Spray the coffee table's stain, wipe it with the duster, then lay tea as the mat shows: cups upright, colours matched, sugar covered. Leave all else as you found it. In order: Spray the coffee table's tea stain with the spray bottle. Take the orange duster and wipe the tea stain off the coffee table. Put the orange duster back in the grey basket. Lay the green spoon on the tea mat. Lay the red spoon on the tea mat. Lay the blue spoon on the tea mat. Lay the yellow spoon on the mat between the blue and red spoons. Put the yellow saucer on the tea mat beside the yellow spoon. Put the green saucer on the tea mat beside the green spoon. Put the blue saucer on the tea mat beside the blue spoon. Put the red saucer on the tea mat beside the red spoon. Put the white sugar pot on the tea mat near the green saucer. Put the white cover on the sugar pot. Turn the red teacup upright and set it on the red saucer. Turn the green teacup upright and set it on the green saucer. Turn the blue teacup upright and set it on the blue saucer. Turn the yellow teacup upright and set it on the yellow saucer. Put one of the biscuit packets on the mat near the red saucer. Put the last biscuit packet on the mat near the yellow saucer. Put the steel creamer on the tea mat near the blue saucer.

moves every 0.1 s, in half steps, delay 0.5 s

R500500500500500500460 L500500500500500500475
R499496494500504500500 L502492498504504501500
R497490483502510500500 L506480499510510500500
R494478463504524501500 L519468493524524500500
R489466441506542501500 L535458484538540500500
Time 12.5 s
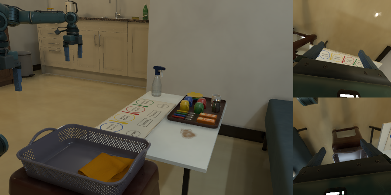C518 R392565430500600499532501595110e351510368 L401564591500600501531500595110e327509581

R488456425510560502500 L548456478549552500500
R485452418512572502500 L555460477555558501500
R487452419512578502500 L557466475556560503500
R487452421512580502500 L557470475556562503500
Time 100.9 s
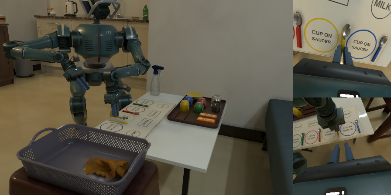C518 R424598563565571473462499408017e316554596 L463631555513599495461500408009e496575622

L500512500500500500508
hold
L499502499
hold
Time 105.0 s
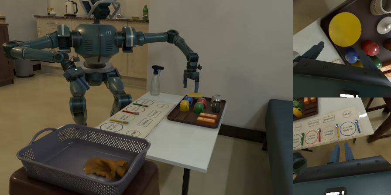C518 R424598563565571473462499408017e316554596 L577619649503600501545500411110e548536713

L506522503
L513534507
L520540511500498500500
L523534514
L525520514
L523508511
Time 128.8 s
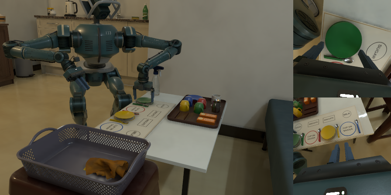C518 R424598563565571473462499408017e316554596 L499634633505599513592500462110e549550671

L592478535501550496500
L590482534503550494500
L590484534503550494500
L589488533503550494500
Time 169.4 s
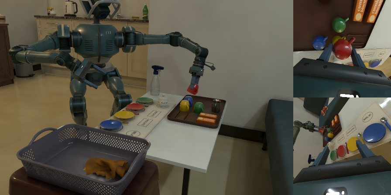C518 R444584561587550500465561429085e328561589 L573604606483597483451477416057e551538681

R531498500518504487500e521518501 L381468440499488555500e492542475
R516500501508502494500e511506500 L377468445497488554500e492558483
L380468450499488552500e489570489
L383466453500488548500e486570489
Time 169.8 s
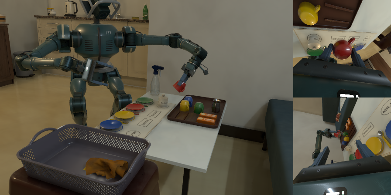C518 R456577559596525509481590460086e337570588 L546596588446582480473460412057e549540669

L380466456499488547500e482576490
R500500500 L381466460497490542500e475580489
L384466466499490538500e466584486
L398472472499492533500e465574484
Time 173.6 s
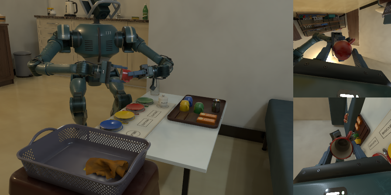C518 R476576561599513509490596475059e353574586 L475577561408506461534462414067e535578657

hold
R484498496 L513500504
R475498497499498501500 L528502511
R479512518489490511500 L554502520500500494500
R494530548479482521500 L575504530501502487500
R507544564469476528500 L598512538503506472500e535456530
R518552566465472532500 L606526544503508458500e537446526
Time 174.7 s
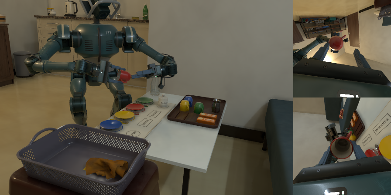C518 R472578565597521514484593467059e350571585 L485577565408510461532460414078e538576661

R517548548463470534500 L595540538504510445500
R518548547463472534500 L593540537504510445500
R518548547463472534500 L592540535504510445500
R517548545465472535500 L592540535504510445500
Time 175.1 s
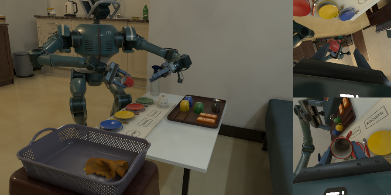C518 R477591580582552524472573437059e357561580 L510585575417546469508455411078e545566666

R517552545465470535500 L595540535504510445500
R517554545463470534500 L598542535504510445500e508480523
R518556544466474531500 L598542535504510448500
R517556540470478527500 L599542537504510448500
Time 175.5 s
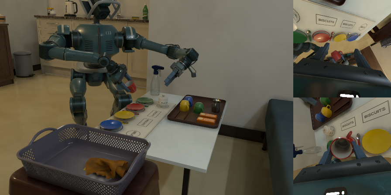C518 R480600588563574523473549417059e372551578 L528592582436573476487458410078e547559669

R513548527479482521500 L603548538504510448500
R506532514487490513500 L605550537504510448500
R501516504494496506500 L595550533503508455500
L574546526503506466500
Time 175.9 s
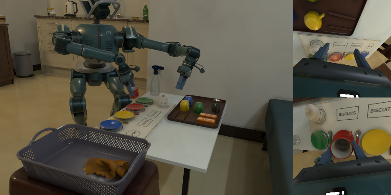C518 R485612599534593509485515402059e392544582 L551602591472595482463473411078e549555673

L548538517501504479500
L528528509501502487500
L511514503
L501506499500500497500
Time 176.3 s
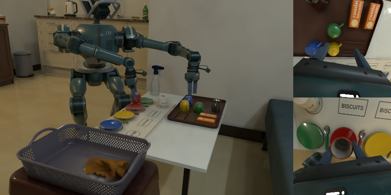C518 R487621604521598499495501400059e406544589 L571611597504599486450490414078e550554679

hold
hold
L499498501
hold
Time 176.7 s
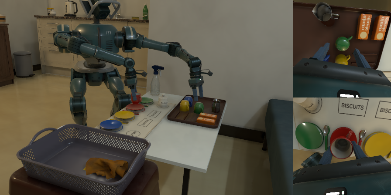C518 R487621604521598499495500400059e406544590 L582619601521597487446500416078e550556681

hold
hold
hold
R503506500 L500512497
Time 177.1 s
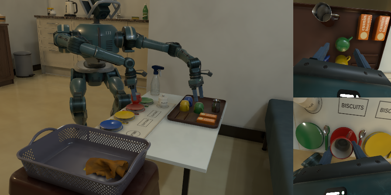C518 R487621604521598499495500400059e406544590 L582619601522597487446501416078e550556681

R503512500 L501524496
R504522499499500499500 L503540494499502501500
R503524497 L504548496
R503524497 L504550496
R501520499 L504540496499500499472
R501514501 L503528497
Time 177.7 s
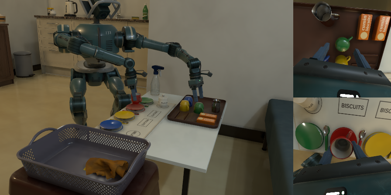C518 R487622604521598499495500400059e407544590 L582621601522597487446501416078e550556681

R499508501501498499515 L501518499500500500500e499500493
R500504500
R500502500500500500500
hold
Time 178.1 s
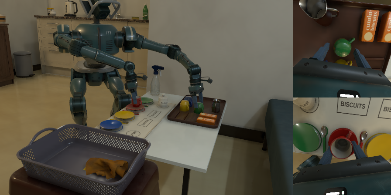C518 R488627603521598498495499400059e407547590 L583630600521597486446500416078e549560678

L500502500500500500492
hold
hold
hold
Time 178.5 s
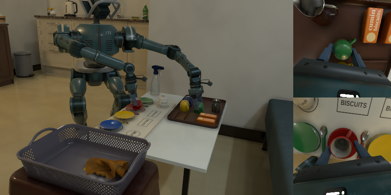C518 R488629603522598499496500400072e407549591 L583633600521597486446500416057e549560677

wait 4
R499502499
hold
hold
hold
R500486500 L500490500
R497468500501500499500 L500474500
R493440496506500492500 L497444497499500501500
R489422489511502483500 L486424494497498506500
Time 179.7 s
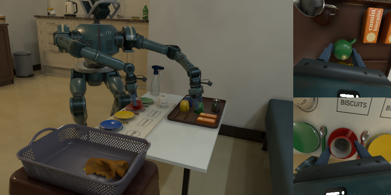C518 R488629603522598499495500400074e408549591 L583633600521597486446499416057e549560677

R484422473524504465500 L453418482491498514500
R479430456534504449512 L419426470486498523500
R475442446540506441500 L397436462480498528500
R476448445541506439500 L388444459477498534500
R476454445541506439500 L383452456476498535500
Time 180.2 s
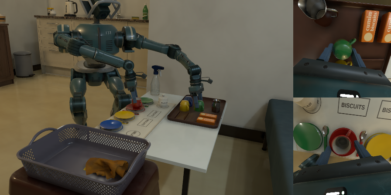C518 R487622603524597500496502400074e405545589 L583628600521597485446499416057e549558678

R476456445541506436500 L381456455476496538500
R475458441541506436500 L381456455473496541500e501496504
R473460439543506438500 L381454455472496542500
R470462439541506439500 L384456455470496541500
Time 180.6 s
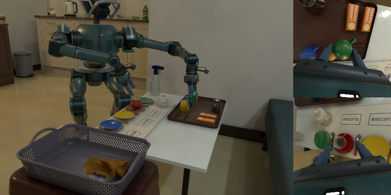C518 R483607595554582519497524403083e380549579 L568612594508597476448483416057e551555681

R468462436541506436500 L380458453472498542500
R466460432541506436500 L381458455473498541500
R465462428540506438500 L386456456472496540500
R465464425538506442500 L383458456472496540500
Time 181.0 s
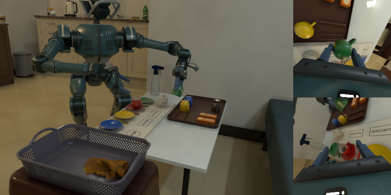C518 R477597584584542535510550414086e359572584 L543602585483590459459456420057e551554683

R470468428533504451500 L386458456474496537500e490526473
R487478450523502466500 L387460457477498534500e487526462
R503490475514502480500 L390462460479498532500
R508498492507502490500 L404468466483498525500
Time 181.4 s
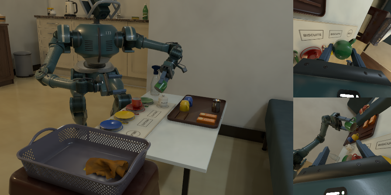C518 R471589571593492536533564430086e359591595 L519593576460571442478431431057e550557682

L421474472487498518500
L443480480490498513500
L463488489494500508500
L484494496
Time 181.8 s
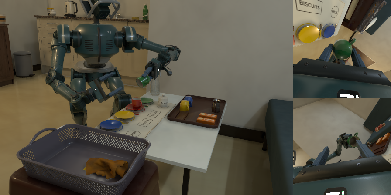C518 R464582556584453527553563443086e372595599 L494584566445546430500416445057e548563676

hold
L501500499
hold
L500500500
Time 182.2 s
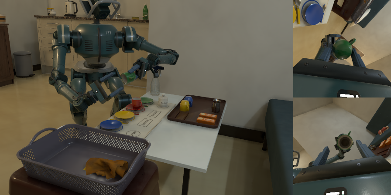C518 R465582555582448525556562445086e375595599 L477578560441529425514412454057e544568668

hold
hold
R507496504
R517490509
R528486514
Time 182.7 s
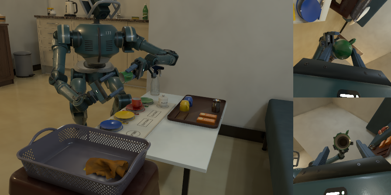C518 R465582555582449525556562445086e375595599 L475578560440528425516412455057e544569667

R537482517501498501500
R535482518
R530486516500500500464
R520492511
R513494507
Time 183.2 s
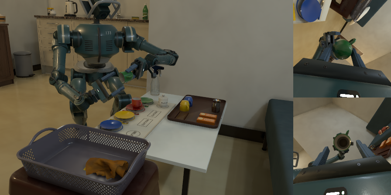C518 R468581556582449525556562445086e375595599 L475578560440528425515412455057e544569667

R506498503
hold
hold
hold
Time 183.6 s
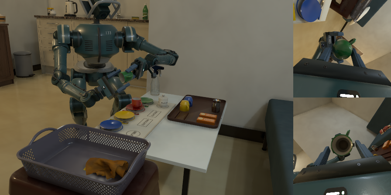C518 R474578559582449525556563445081e378595600 L475578560440528425515412455057e544569667

L499500499500500500521
hold
hold
hold
hold
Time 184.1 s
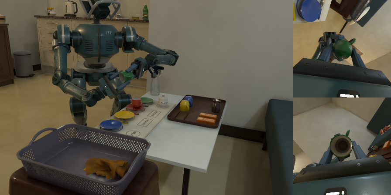C518 R476577560582449525556563445058e379595600 L475577560440528425515412455057e544569667

hold
hold
hold
L511498509
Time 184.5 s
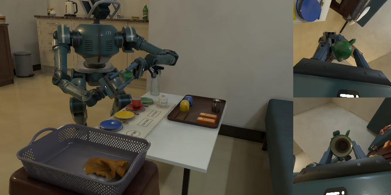C518 R476577560582449525556562445058e379595600 L474577560440528425515412455078e544569667

R499500499 L524494521
R489502491 L544488541501500496500
R480506489499500501500 L564488558506500489500
R489516520489496508500 L582502571513500482500
R506526559477494517500 L595518578518502473500
R523536588466492525500 L600532581523504466500
